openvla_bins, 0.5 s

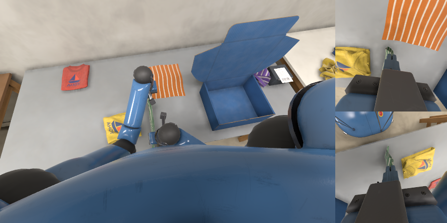R -58 135 665, -29 26 92, -95 7 -31, 2. L -105 -92 765, -3 24 97, 98 -16 7, 2. Base. Camera 1594, 0 -40 -92

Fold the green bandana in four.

155 133 156 117 127 126 10 154 133 156 115 118 130 10 128 128 128
